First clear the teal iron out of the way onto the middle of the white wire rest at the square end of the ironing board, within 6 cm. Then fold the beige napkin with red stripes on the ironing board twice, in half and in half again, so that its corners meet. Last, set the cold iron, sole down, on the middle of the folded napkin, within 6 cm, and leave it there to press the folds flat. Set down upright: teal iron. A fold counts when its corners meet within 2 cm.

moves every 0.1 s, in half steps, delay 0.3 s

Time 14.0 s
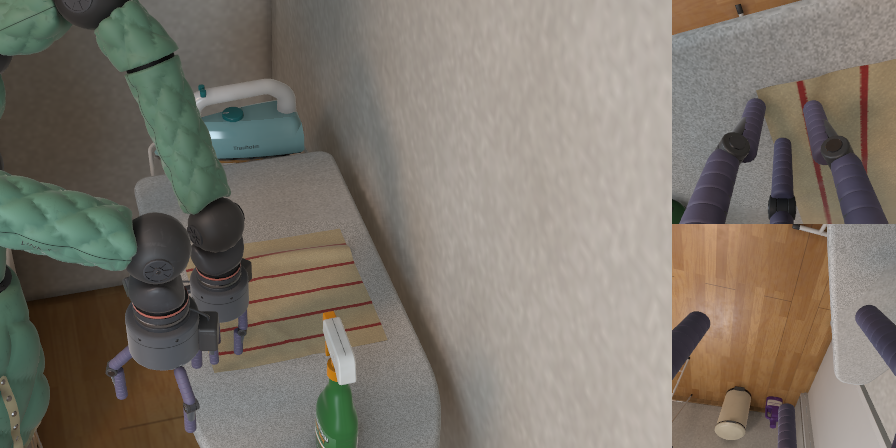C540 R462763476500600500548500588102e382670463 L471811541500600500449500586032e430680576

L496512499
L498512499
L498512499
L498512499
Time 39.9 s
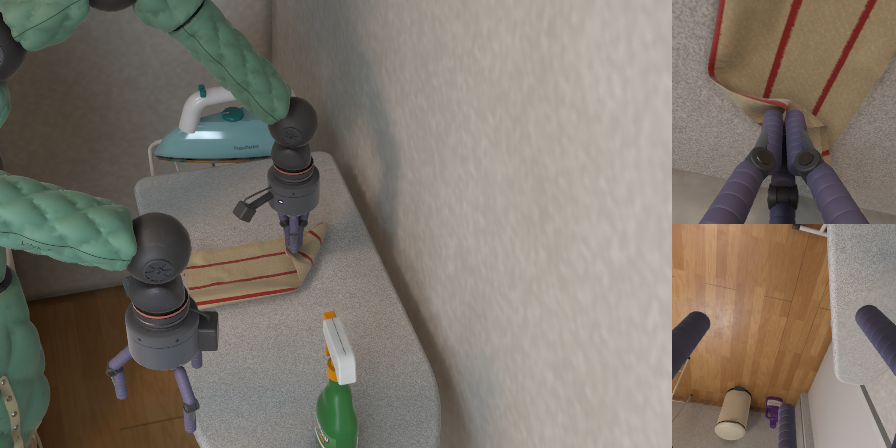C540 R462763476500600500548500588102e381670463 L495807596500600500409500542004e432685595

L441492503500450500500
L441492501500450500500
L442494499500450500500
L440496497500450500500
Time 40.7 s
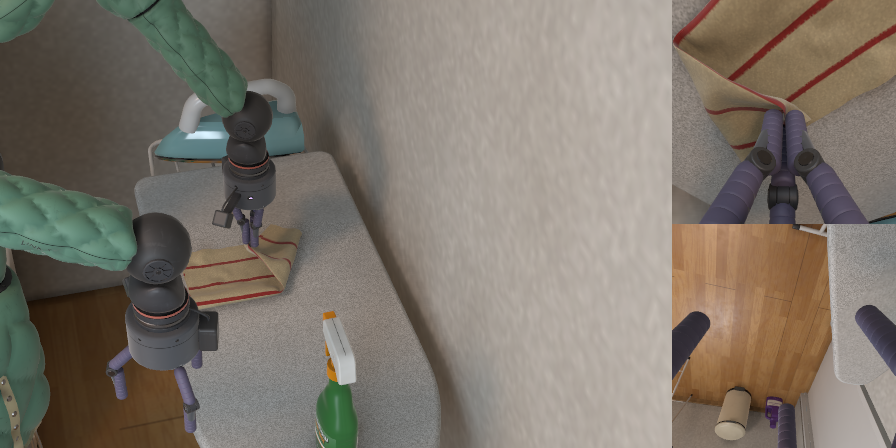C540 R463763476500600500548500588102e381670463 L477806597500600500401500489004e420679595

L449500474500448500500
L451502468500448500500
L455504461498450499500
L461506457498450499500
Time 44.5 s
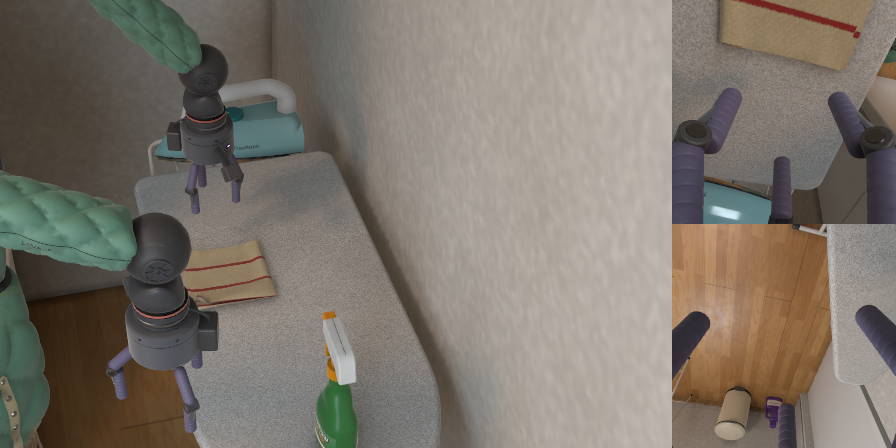C540 R463763476500600500548500588102e382670463 L462793612500600499444499417068e401671593

L501458636502510501508
L500466638502510501500
L501472640502510499506
L501482640502510499500
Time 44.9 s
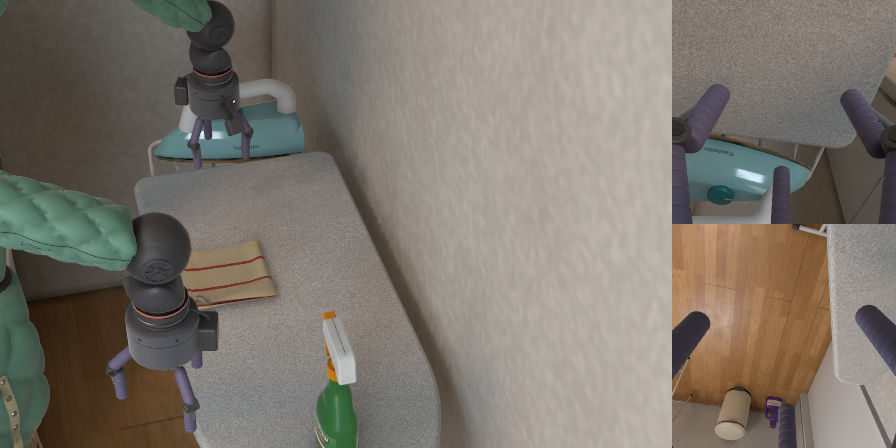C540 R463763476500600500548500588102e382670463 L462786633500600499439499420083e403671598

L501490640502510499505
L501494636502508501500
L501498628502508501503
L499500606500506500500
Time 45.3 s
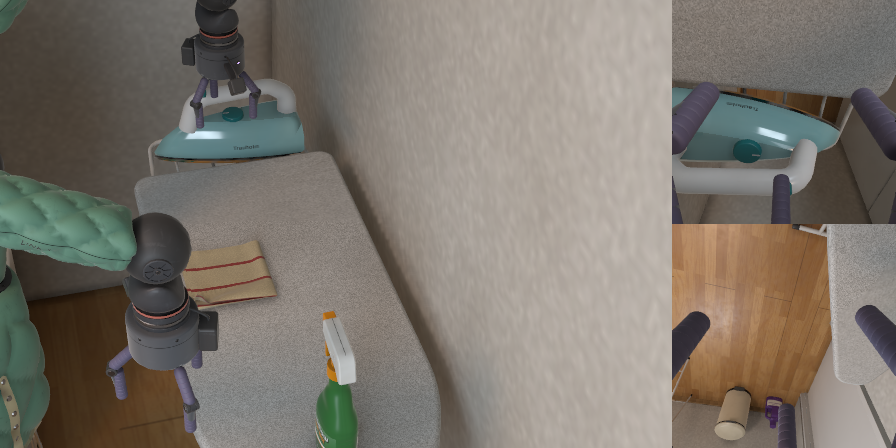C540 R463763476500600500548500588102e381670462 L463782655500600499435500424095e408674605

L498500581500506500500
L499498550
L499496525502502499500
hold
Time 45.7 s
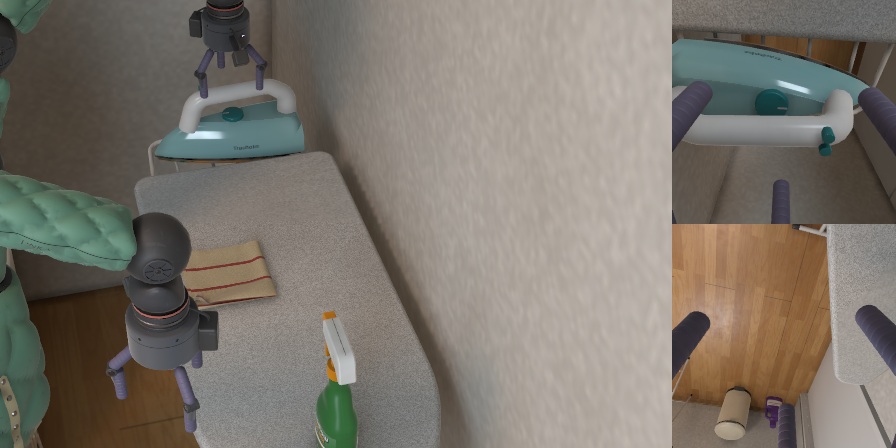C540 R463763476500600500548500588102e381670462 L464782676500600499432499427102e413682615

hold
hold
hold
L496514499
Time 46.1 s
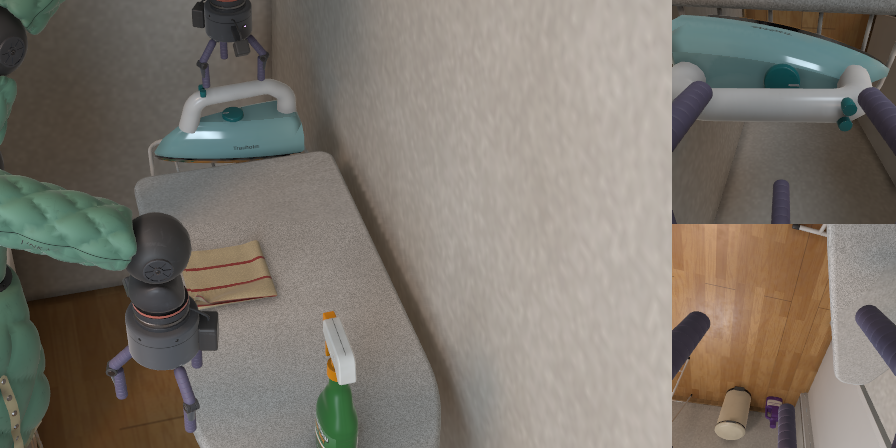C540 R462763476500600500548500588102e381670462 L464782682500600499431500428102e415685619

L496534499
L496554499
L498566499
L500564500
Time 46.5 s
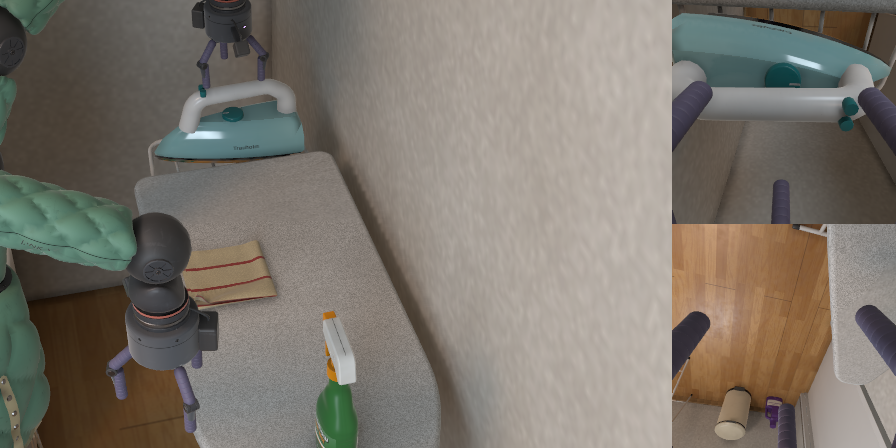C540 R462763476500600500548500588102e381670462 L464783682500600500431500428102e415685619

L499558498
L499536498
hold
hold
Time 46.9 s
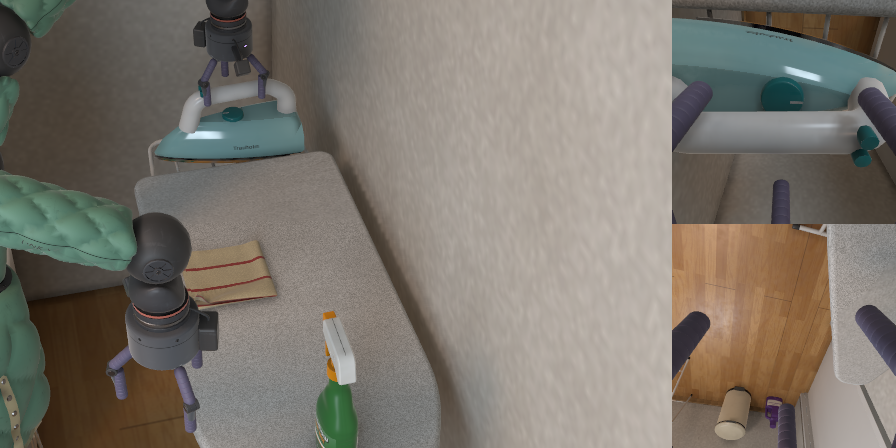C540 R463763476500600500548500588102e381670462 L465793682500600500431500428102e417689621

L498498499500500500460
L498498499500500500460
L498498499500500500460
hold
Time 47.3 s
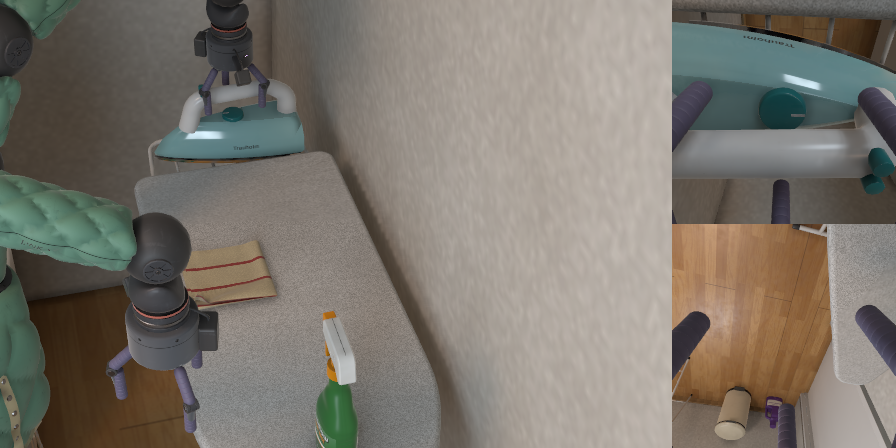C540 R462763476500600500548500588102e381670462 L465797682500600500431500428102e418691622

L496496499500500500460
L496496499500500500460
L496496499500500500460
L498496499500500500460
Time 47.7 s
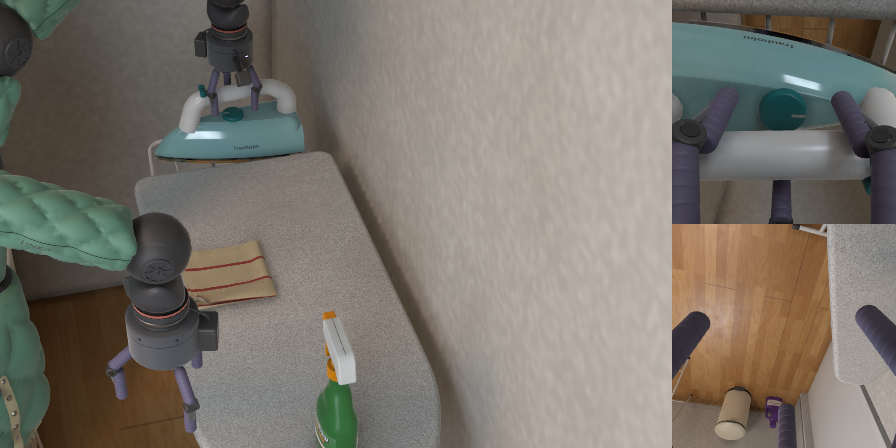C540 R463763476500600500548500588102e381670462 L465797682500600500431500428062e418691622

L498496499500500500460
L496496499500500500460
L496496501501500498490
L496496501501500498490
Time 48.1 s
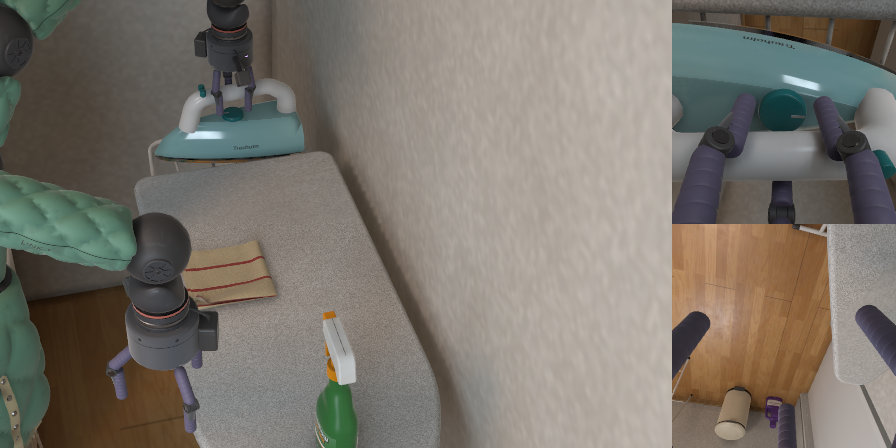C540 R463763476500600500548500588102e381670462 L465797682500600500431500428042e418691622

L496496501501500498490
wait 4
L496480501
L496462501
L496434501
L499408498
L501398477502496499500
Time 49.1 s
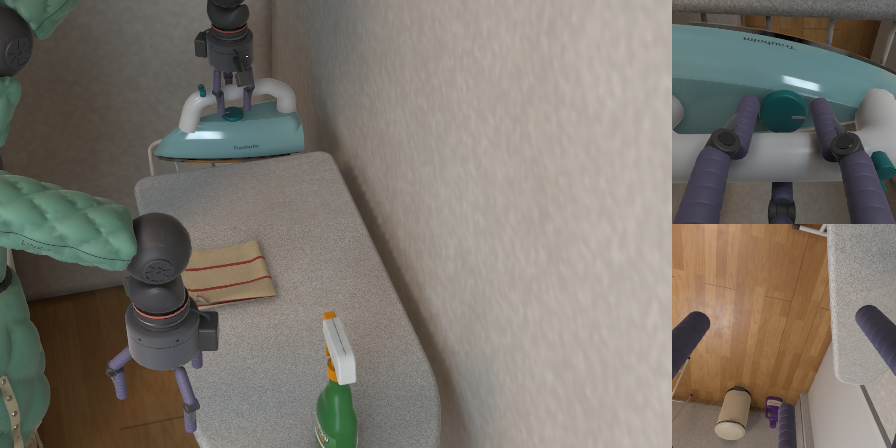C540 R463763476500600500548500588102e381670462 L465797682500600500430500428042e418691622

L502402451502492501500
L506428418500486500500
L507452395500482500500
L507476379500480500500
